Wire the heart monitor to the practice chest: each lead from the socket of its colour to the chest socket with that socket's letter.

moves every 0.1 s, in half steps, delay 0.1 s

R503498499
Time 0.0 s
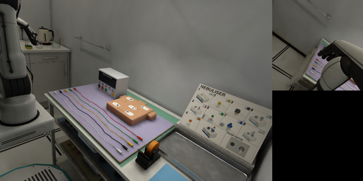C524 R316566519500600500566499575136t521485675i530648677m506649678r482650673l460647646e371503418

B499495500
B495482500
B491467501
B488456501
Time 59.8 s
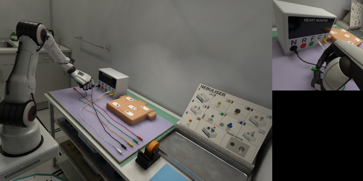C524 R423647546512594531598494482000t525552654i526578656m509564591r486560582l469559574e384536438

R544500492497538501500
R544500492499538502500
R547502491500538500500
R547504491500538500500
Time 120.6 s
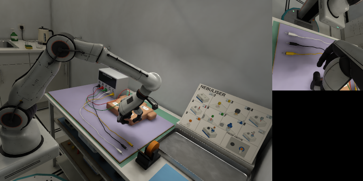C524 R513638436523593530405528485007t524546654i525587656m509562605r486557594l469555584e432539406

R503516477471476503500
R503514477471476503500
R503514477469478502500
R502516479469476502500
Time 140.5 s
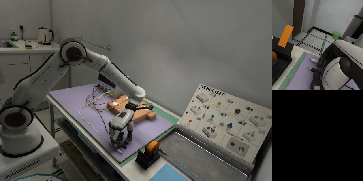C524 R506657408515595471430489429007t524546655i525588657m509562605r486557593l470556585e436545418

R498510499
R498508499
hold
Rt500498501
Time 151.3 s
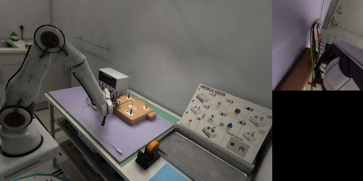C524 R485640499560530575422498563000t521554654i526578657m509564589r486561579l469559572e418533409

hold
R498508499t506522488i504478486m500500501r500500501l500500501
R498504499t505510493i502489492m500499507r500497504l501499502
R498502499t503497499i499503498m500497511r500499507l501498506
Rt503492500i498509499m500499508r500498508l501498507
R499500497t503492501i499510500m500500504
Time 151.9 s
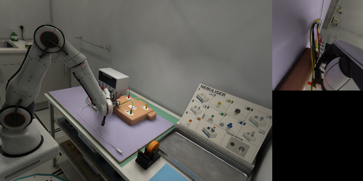C524 R485640500560530575422499563000t522553654i526579656m509562596r486559583l469558575e418533409

Rt501493501i499507501m500500503
Rt500498501m500500503r500500503l500500502
R500498500i500499500m500500503l500500502
Rt500501500m500500503r500500503l500500502
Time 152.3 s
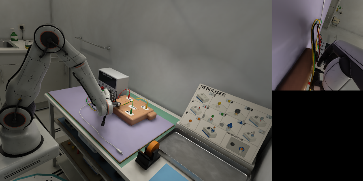C524 R485640499559530575422499563008t525545655i525588656m509561602r486558589l469557580e418533409

R499498497m499500503r500500503l501500502
R493494491r500499502
R485488483r500499502l501499501
R483478478l500499501
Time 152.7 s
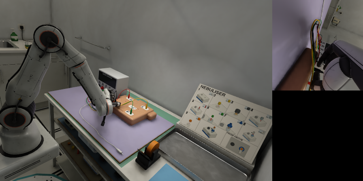C524 R484640499560530575422499563007t524546655i525587656m509561605r486558593l469557583e417533408

R485466479l500499501
R488456487
R494450493
R497458497
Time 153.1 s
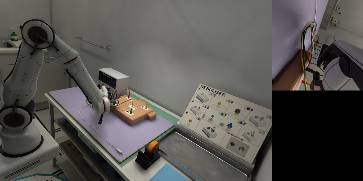C524 R481633495560530575422499563007t524546655i525587656m508561605r486557594l469556584e409529404

R499470497
hold
R500496500
R500498500
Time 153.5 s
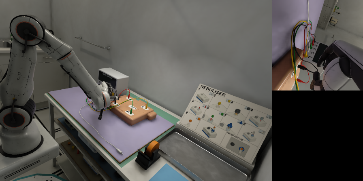C524 R481627494560530574422499563007t524546655i525587656m508561605r486557594l469556584e403528402

hold
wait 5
R504488491
R506478481498498499500
R509480467489492500500
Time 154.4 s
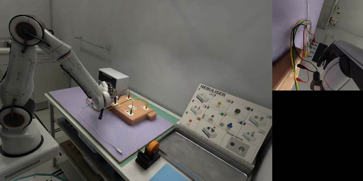C524 R481625493560530575422499563007t524546655i525587656m508561605r486557594l469556584e402528402

R512492455480486501500
R517500449474482500500
R517506449470480499500
R517510449468478500500
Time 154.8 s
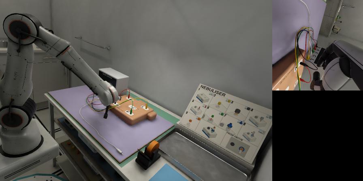C524 R484624483551541575416508553007t524546655i525587656m508561605r486557594l469556584e400527400

R515510448468478500500
R515512448468478500500
R515512448468480500500
R517512449468480500500
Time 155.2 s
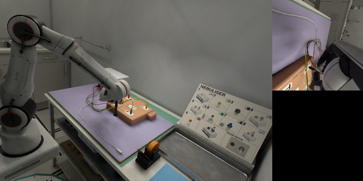C524 R486628472539558571408519535007t524546655i525587656m508561605r486557594l469556584e404528399

R517514449468478500500
R515516448467478501500
R515514448467478501500
R514514450468478500500
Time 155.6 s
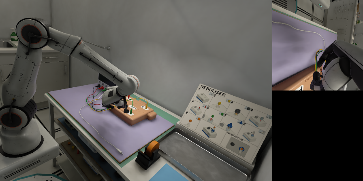C524 R489631460528573562404525515007t524546655i525587656m508561605r486557594l469556584e409529400

R514516450468480500500
R514514450466480499500
R514514450466478499500
R514514451468478500500
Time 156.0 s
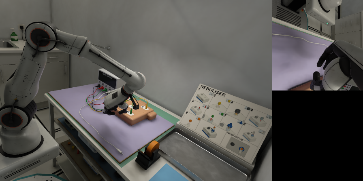C524 R492635448520586547404527493007t524546655i525587656m508561605r486557594l469556584e415531402

R512516449468478500500
R512516449468478500500
R514516450468478500500
R514516451468478500500
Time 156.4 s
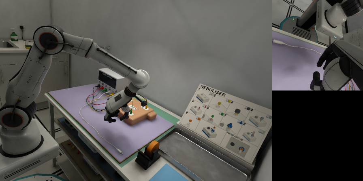C524 R494638435514595529407523472007t524546655i525587656m508561605r486557594l469556584e420533405

R512516451466478499500
R512516449466478499500
R512516449468478500500
R512518449468478500500
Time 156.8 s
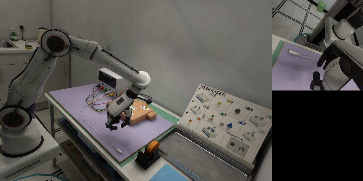C524 R497642423511599508413514453007t524546655i525587656m508561605r486557594l469556584e424536408

R512518451468478498500
R510518450468478498500
R510520450468478500500
R509520456470480499500
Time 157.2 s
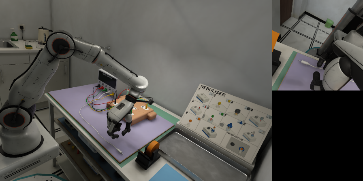C524 R500646411512599488422502437007t524546655i525587656m508561605r486557594l469556584e427538411

R508520464475484498500
R506516474479488498500
R502514484485492500500
R499508493
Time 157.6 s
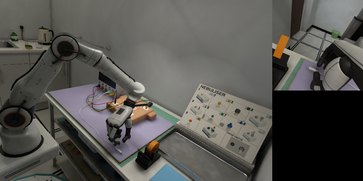C524 R502649403515595473430491429007t524546655i525587656m508561605r486557594l469556584e430540414

R499502497498498499500
hold
hold
hold
hold
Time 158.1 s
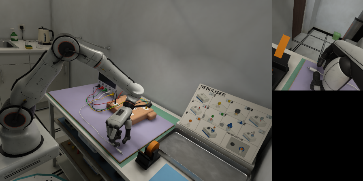C524 R502650403515595472431490429007t524546655i525587656m508561605r486557594l469556584e431540414

R496500498
hold
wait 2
R493506491
R491512481
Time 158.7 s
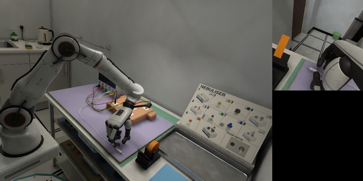C524 R502651402515595472431490429007t524546655i525587656m508561605r486557594l469556584e430540414

R491518479
R493520484
R494522493
R498518499
